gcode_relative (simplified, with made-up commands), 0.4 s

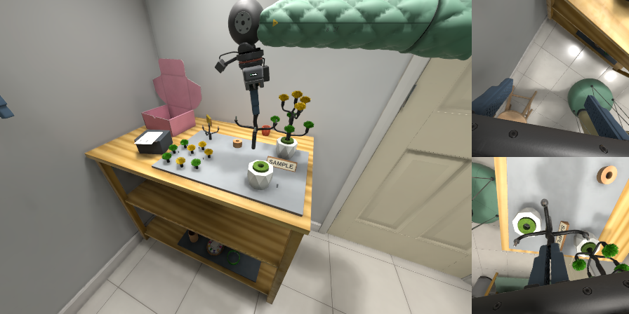R 638 -49 257, 1 -17 -98, 100 2 0, 5. L 519 632 284, 0 0 -100, 0 -100 0, 110. Base. Head 1 35. Camera 147 5 421, 82 1 -57, 1 -100 0

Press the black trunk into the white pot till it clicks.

T1 G91 G1 X-51.7 Y-15.3 Z3.1 A-0.2 B-0.4 C-15.2 S0.0
